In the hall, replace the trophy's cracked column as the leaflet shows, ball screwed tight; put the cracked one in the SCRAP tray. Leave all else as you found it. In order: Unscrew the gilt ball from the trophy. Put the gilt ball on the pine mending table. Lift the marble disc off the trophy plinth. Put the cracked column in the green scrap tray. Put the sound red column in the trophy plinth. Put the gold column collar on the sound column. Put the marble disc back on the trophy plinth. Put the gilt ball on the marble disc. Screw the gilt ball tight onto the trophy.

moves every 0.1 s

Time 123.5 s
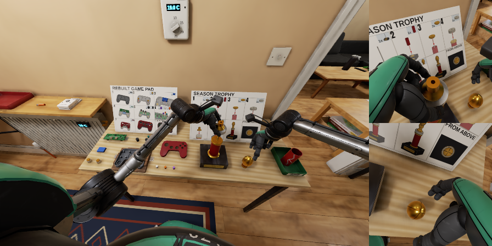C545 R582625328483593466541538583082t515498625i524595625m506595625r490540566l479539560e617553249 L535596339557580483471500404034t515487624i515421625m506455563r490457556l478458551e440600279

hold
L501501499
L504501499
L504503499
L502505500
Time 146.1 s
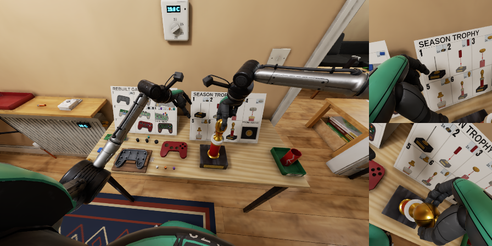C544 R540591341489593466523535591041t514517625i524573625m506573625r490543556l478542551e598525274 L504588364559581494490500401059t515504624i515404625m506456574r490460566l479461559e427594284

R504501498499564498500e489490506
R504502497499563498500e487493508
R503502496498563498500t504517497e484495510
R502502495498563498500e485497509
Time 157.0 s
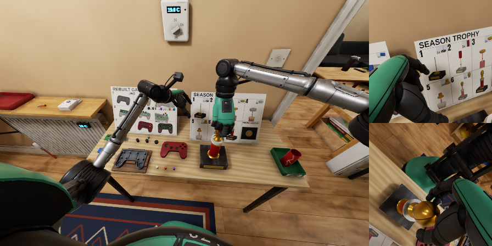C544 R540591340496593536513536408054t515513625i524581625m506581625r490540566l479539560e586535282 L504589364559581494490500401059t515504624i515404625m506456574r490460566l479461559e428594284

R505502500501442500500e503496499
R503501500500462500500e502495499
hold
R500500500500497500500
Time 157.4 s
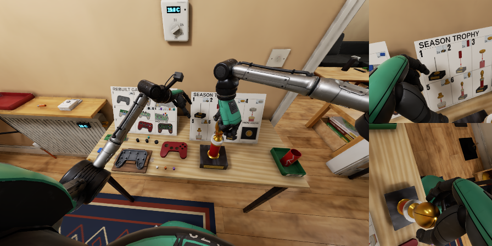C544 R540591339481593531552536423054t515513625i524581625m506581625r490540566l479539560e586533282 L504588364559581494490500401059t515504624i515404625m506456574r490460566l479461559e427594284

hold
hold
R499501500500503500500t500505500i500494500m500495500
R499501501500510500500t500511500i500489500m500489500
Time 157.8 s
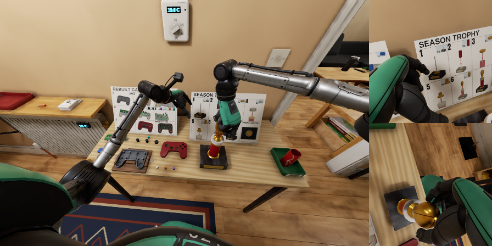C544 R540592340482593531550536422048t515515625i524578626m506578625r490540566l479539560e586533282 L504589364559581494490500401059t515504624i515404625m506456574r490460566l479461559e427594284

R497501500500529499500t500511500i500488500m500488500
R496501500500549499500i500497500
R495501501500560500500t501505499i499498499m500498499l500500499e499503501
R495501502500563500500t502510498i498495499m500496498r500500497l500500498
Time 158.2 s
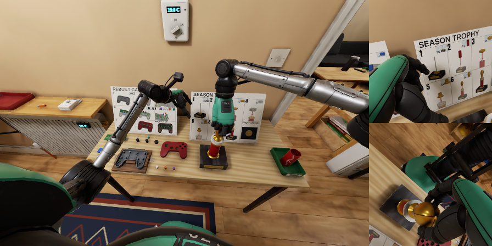C544 R539592340501593536501536407042t515518625i525575626m506575626r490540566l479539560e585535283 L504589364559581494490500401059t515504624i515404625m506456574r490460566l479461559e427594284

R495501503499563500500t502514496i498492498m500494497l501500497
R496500504499563500500t501513497m500493497r500500497e507501497
R497500504500563500500t500515497i499489498m500491498r500500497l501500497e511498495
R497500504500563499500r500500497e514496492
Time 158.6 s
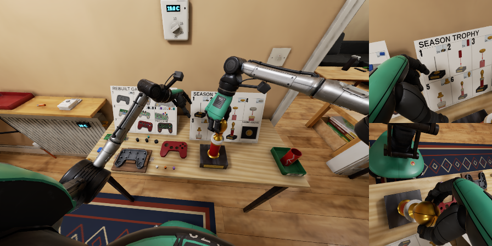C544 R539591340531593519423536448041t516519624i525575625m506575625r490540562l480539556e588535281 L504588364559581494490500401059t515504624i515404625m506456574r490460566l479461559e427594284

R498500505500563499500r500500497l500500497e515496491
R499500505500563499500e515493491
R501500505500563499500t499515497r500500497l500500498e517492488
R502500505500563499500e515488489
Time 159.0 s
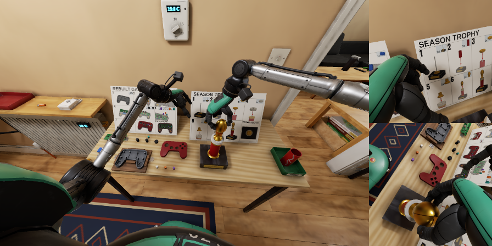C544 R539592341534593488410536526041t516518624i525574625m506574625r491540559l479539553e594534278 L504588364559581494490500401059t515504624i515404625m506456574r490460566l479461559e427594284

R503500505500563499500
R503501503500563499500i498491499r499501499l500501499
R504500503500563499500
R505501502500563498500e503485496
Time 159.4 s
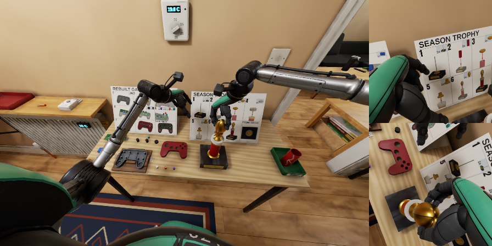C544 R540591341512594467462535586041t515518624i524574626m506573625r490541557l479540552e598530274 L504588364559581494490500401059t515504624i515404625m506456574r490460566l479461559e427594284

R505501501499564498500m500493498r500501499l500501499e499483498
R505501500499564498500e496484500
R505501499499563498500e493488503
R505501498499563498500t501517497m500494498r500502499l500501499e489490506
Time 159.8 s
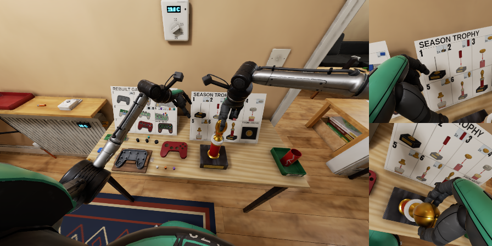C544 R540592341482594470541535584041t514517624i524573626m506573625r490542557l478541551e598525274 L504588364559581494490500401059t515504624i515404625m506456574r490460566l479461559e428594284

R504501497498563499500e487493508
R503501496498563499500e485494509
R502501495498563499500e484497510
R501501495498564498500e483498510
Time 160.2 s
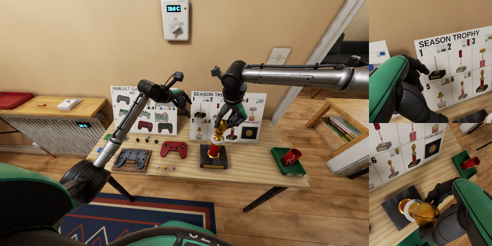C544 R540591340464593494591536522041t514517624i524573626m506573625r490543556l478542550e593522277 L504588364559581494490500401059t515504624i515404625m506456574r490460566l479461559e428594284

R500501495498564499500t504517497i499493498
R499501495498559499500
R499501497499538500500
R499501498499516500500
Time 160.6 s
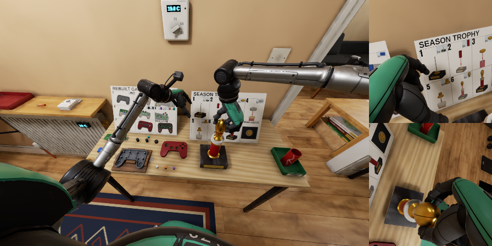C544 R540591340468593518585536461041t514518624i524574625m506574625r490543556l478542550e588524280 L504588364559581494490500401059t515504624i515404625m506456574r490460566l479461559e428594284

R500501499
hold
hold
R500501500500499500500t502509499i499496499m500496499
R500501500500498500500t499500500i500499500m500499500
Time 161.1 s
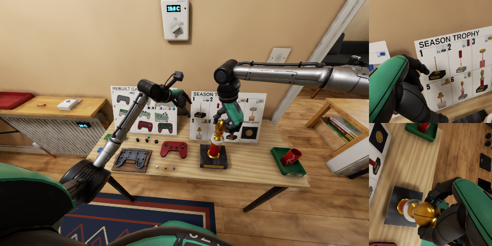C544 R540591340469593517584536460041t515518624i524574625m506574625r490543556l478542550e587524280 L504588364559581494490500401059t515504624i515404625m506456574r490460566l479461559e428594284

R500501500500497500500t500499500i500501500m500501500
R501501500500492500500t500498500i500502500m500502500
R501501502500472501500t500498500i500502500m500503500e506496496
R501501503500452501500t500498500i500503500m500503500
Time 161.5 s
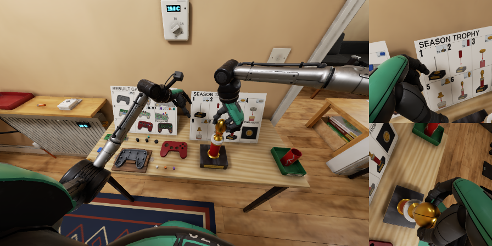C545 R540591340466593511590536475046t515515625i524576625m506576625r490543556l478542550e588523280 L504588364559581494490500401059t515504624i515404625m506456574r490460566l479461559e428594284

R502501504500440501500t500497500i500505500m500505500r500498504l500499503e514496491
R501501503500438501500r500499504e515497490
R500501504501437501500t500499500i499502500r500498507l501498506
R498501504501437501500i499501500l501499503e514502491
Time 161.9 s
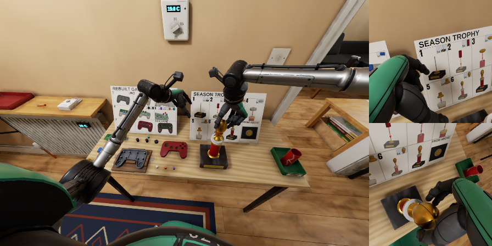C544 R541591340469593482578536551053t515512625i524580625m506581625r490541560l478540554e594523276 L504588364559581494490500401059t515504624i515404625m506456574r490460566l479461559e427594284

R497501504501437501500r500500503e512502492
R496500503501437501500r500500502l500500502e510505494
R496501501501437501500r500500502e509507495
R495501501501437501500e505509498
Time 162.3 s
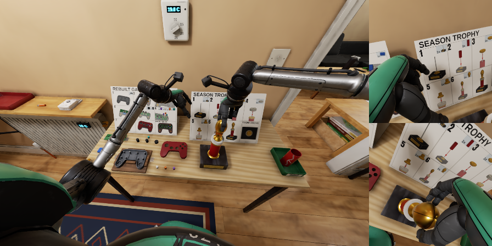C544 R540591341495593465511536593053t515513625i523581625m506581625r490541564l478539557e598526274 L504588364559581494490500401059t515504624i515404625m506456574r490460566l479461559e427594284

R495500500500437502500r500500502l500500502e502510500
R495500499500437502500e499513503
R496500499501437502500e495513506
R497502497501437501500e492511507
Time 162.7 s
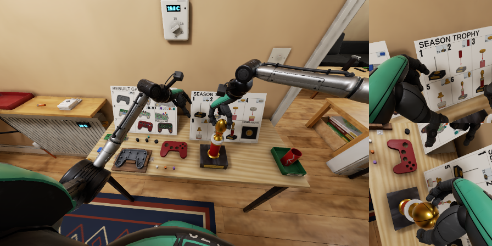C545 R540591341524593473436536568053t515513625i523581625m506581625r490541566l478539559e597530275 L504588364559581494490500401059t515504624i515404625m506456574r490460566l479461559e427594284

R497500497501437501500
R497500496501437501500
R498502496500437501500
R500501496501437501500e485504510
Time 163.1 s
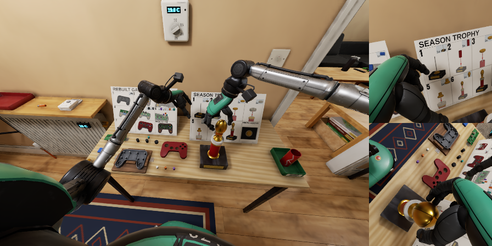C544 R539592341536593501407536494053t515513625i523581625m506581625r490541566l478539559e592536279 L504589364559581494490500401059t515504624i515404625m506456574r490460566l479461559e427594284

R501501496501437501500e485501510
R502501496501437501500e486498508
R502501496500437500500e486498507
R503500497500437500500e489495505
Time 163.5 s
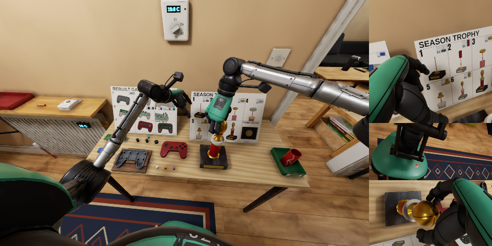C544 R539592340522593529445536425053t515513625i523581625m506581625r490541566l478539559e587536282 L504588364559581494490500401059t515504624i515404625m506456574r490460566l479461559e427594284

R504502497500437500500
R505501499501437500500
R505501500501437500500e500493500
R505502500501441500500e502491499
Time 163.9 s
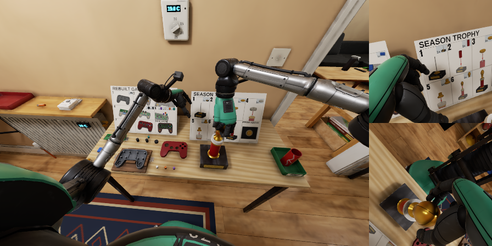C545 R540591340492593536523536410053t515513625i523581625m506581625r490541566l478539559e586534282 L504588364559581494490500401059t515504624i515404625m506456574r490460566l479461559e427594284

R503501500500462500500e502494499
R501500500500484500500
hold
hold
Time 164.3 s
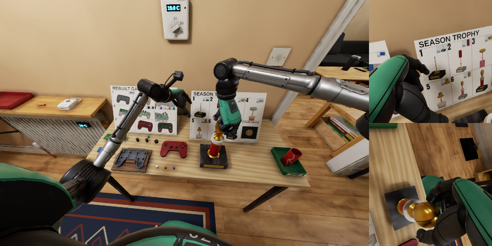C545 R540591339481593531553536423053t515513625i523581625m506581625r490541566l478539559e586533282 L504588364559581494490500401059t515504624i515404625m506456574r490460566l479461559e428594284

hold
R500501499500503500500t500506500i500494500m500495500
R499501499500509500500t500511500i500489500m500489500
R498501499500528499500t500512500i500488500m500488500
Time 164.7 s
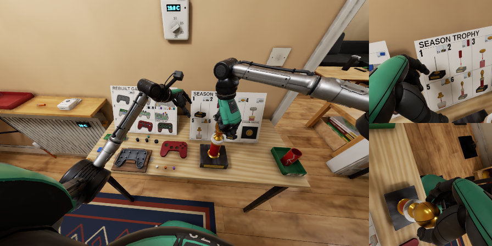C545 R540591339482593532549536421044t515517625i524576625m506576625r490541566l478539559e586533282 L504588364559581494490500401059t515504624i515404625m506456574r490460566l479461559e428594284

R496501500499547499500t501500500i500498500m500495500e495502502
R495501501499558500500t502515497i499494499m500494498r500500498l501500499e497502501
R495501502500560500500t504531491i498486497m499487495r500500497l501500497e501503500
R495501502500560500500t505542484i497479494m499480492e505503498
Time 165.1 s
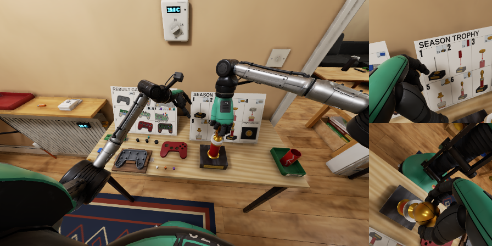C544 R539592340508593535484536408040t515520624i524575626m506575626r490541565l479539558e585535283 L504588364559581494490500401059t515504624i515404625m506456574r490460566l479461559e427594284

R495501503500560500500t504539485i497478494r500500497l501500497e507501497
R496500504500560500500t504541484i497476493m499478492r500500497e509499496
R496500504500560499500t503541484l500500498e512498493
R497501505500560499500r500500497l500500498e513497493
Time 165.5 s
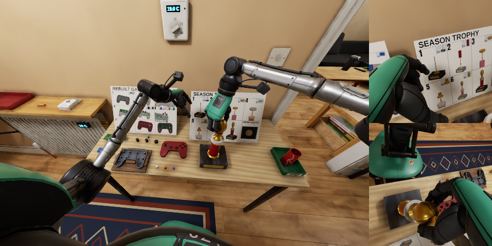C544 R539591340532593517421536450039t516520625i523575625m505574625r490541561l479539555e588535281 L504588364559581494490500401059t515504624i515404625m506456574r490460566l479461559e427594284

R498501505500559499500e514494492
R499500505501554500500t502542483r499500497l500501498e514494492
R499500505501548500500e513493491
R500500505501544499500e510493493
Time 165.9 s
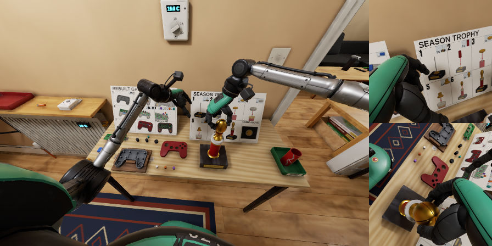C544 R539591340535593491408536518039t517519625i523574625m505573625r490540558l479540553e594534278 L504588364559581494490500401059t515504624i515404625m506456574r490460566l479461559e427594284

R501501505500543499500i498477494m501480493r500501498l500501499e509492493
R501501504500543499500e508489493
R502501504500543499500
R503501503500543498500
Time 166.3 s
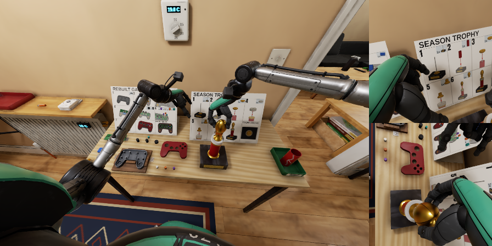C544 R539592341525593475430536562039t515519625i524573625m507573625r490541557l478541552e597531275 L504588364559581494490500401059t515504624i515404625m506456574r490460566l479461559e427594284

R503501503500543498500i497479494r500502499l500501499
R504501503500544498500
R504501502500544498500e499487499
R505501501500543498500e498487500
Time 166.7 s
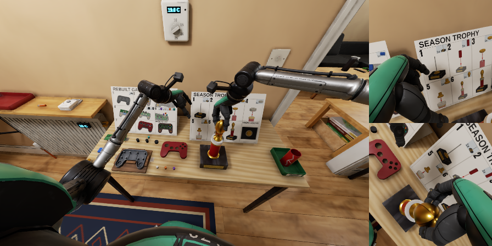C544 R540592341506594465477535591039t512518624i524572625m507573625r490543556l478542551e598528274 L504589364559581494490500401059t515504624i515404625m506456574r490460566l479461559e427594284

R505501501499543498500e496489501
R505502500499543499500e495491502
R505502499499544499500t509544483i497480494
R505502499499544498500
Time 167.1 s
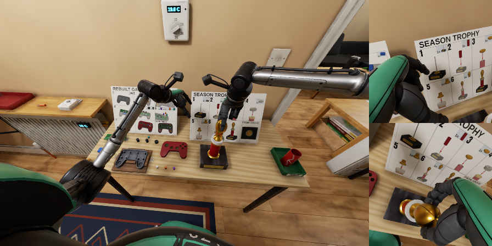C544 R540591341483594469538535585039t510519624i525572625m508573625r490543556l478542551e597524274 L504588364559581494490500401059t515504624i515404625m506456574r490460566l479461559e428594284

R505502498498544498500
R504502497498543499500t512544483m498480492
R504502497498544499500e489494506
R504502496498544499500
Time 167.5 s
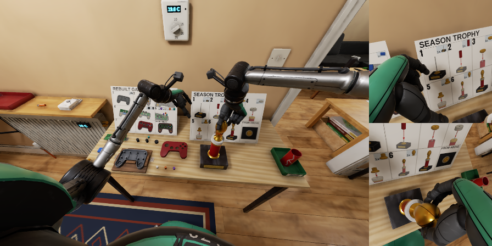C544 R540591341468593484580536549038t509519624i525571625m508574625r490543556l478542551e594523276 L504588364559581494490500401059t515504624i515404625m506456574r490460566l479461559e428594284

R501501500500500500500t515544483
hold
Rt516544483i496480494m498479493
R500501501
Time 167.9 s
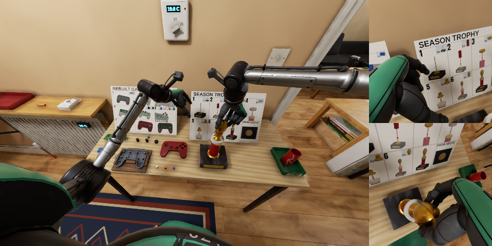C544 R540591341468593484580535549039t514518625i525572625m507573625r490543556l478542551e594523277 L504588364559581494490500401059t515504624i515404625m506456574r490460566l479461559e427594285

hold
hold
R500501500500504500500
R500501500500510500500
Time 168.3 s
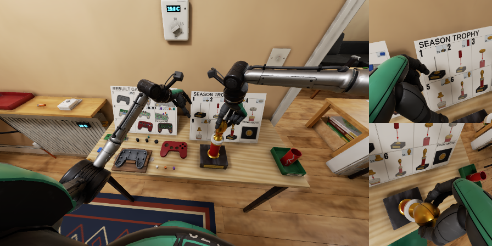C544 R540591340468594485580535548039t514519625i524572625m506573625r490543556l478542551e594523276 L504588364559581494490500401059t515504624i515404625m506456574r490460566l479461559e427594284

R500501500499514500500
R500501500499516500500
R500501499499516500500
R501501499499516500500t517544482
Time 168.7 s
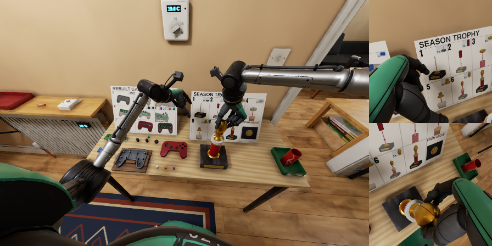C544 R540591340466594491588535532039t509519624i525572625m507574625r490543556l478542551e593523277 L504588364559581494490500401059t515504624i515404625m506456574r490460566l479461559e428594284

R500501500500495500500
hold
hold
hold
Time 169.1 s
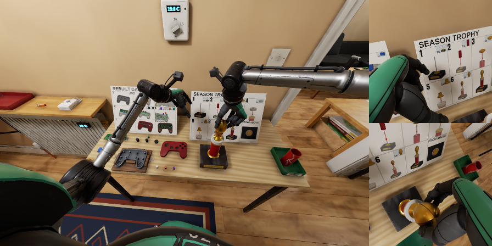C544 R540591340466594490586535537039t514519624i525573625m507573625r490543556l478542551e593524277 L504588364559581494490500401059t515504624i515404625m506456574r490460566l479461559e427594284

hold
Rt508524494i498489497m499489497
Rt501500500i500500501m500499500
Rt500499500i500501500m500501500
Rt501499500i500502500m500502500
Rt501499500i500502500m500502500
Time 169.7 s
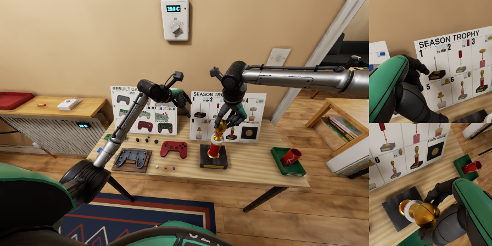C544 R540591340466594490586535536044t513516625i525574625m506575625r490543556l478542551e593524277 L504588364559581494490500401059t515504624i515404625m506456574r490460566l479461559e427594284

Rt501499500i500503500m500502500
Rt501493499i500508500m500508500r500498504l501498503
Rt501489500i499512500m500513500r500499504l500499503
Rt501487500i499516500m500516500r500498507l501497504
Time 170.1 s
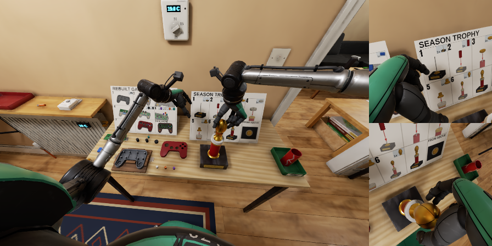C544 R540591340466594490586535536063t514507624i524585626m506586625r490542559l478541553e593524277 L504588364559581494490500401059t515504624i515404625m506456574r490460566l479461559e427594284

Rt501489500i499513500m500513500l501499505
Ri500506500m500506500r500500503l500500503
Rm500501500r500500502l500500503
Rr500500502
Rl501499502
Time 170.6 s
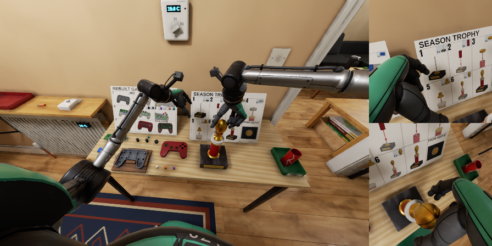C544 R540591340466594490586535536081t515499624i524594626m506595625r490541565l478539558e593524277 L504588364559581494490500401059t515504624i515404625m506456574r490460566l479461559e427594284

R500498500r500500502
R500494500t500501500
R500486500
R500478500
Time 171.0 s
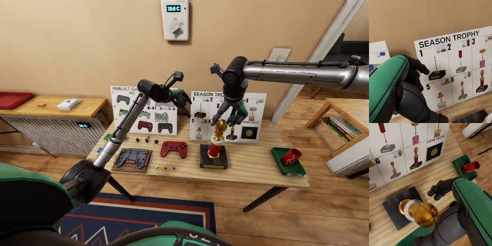C544 R540587340466593490586535536080t515499624i524594626m506594625r490541566l479539559e593523277 L504588364559581494490500401059t515504624i515404625m506456574r490460566l479461559e427594284

R502472499500499500500e501484495
R503469498500498500500
R510472493500494500500
R520479485500488500500
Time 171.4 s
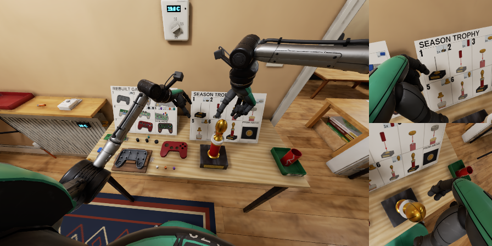C544 R543575339467593488584535541080t515499624i524594626m506594625r490541566l479539559e595517274 L504588364559581494490500401059t515504624i515404625m506456574r490460566l479461559e428594284

R531487477500481500500
R540492470500476500500
R544494466500473501500e542504453
R546496465500472501500e540506447
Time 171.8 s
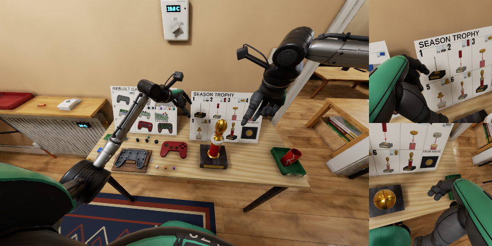C544 R556572328471594480569535563080t515500624i524594626m506594625r490541566l479539559e610518259 L504588364559581494490500401059t515504624i515404625m506456574r490460566l479461559e427594284

R544496466499473500500
R542496467499474500500
R535496473500478500500
R526498480500484500500
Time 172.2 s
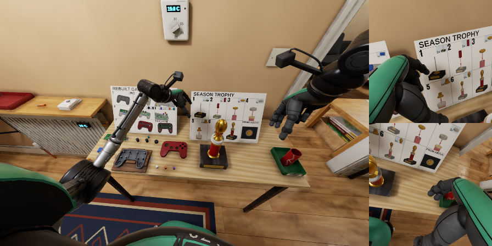C544 R573570314480594471543535583080t515500624i524594626m506594625r490541566l479539559e622523239 L504588364559581494490500401059t515504624i515404625m506456574r490460566l479461559e427594284

R515499488499490500500
hold
hold
hold
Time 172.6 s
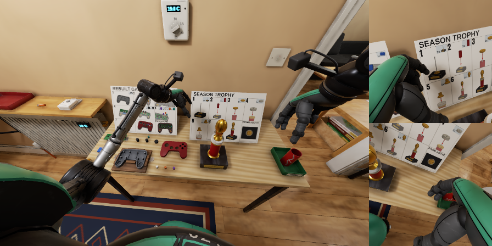C544 R577570311483593469535536587080t515500624i524594626m506594625r490541566l479539559e624524234 L504588364559581494490500401059t515504624i515404625m506456574r490460566l479461559e428594284

hold
hold
hold
hold
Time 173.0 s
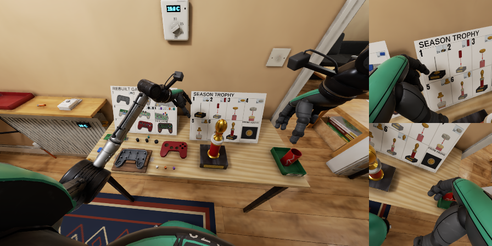C544 R577570311482593468535536586080t515500624i524594626m506594625r490541566l479539559e623524234 L504588364559581494490500401059t515504624i515404625m506456574r490460566l479461559e427594284

hold
hold
hold
hold
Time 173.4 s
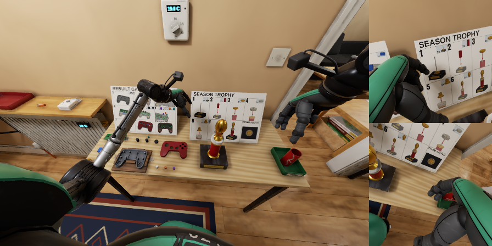C544 R577570311483593468535536586080t515500624i524594626m506594625r490541566l479539559e623524234 L504588364559581494490500401059t515504624i515404625m506456574r490460566l479461559e427594284

done
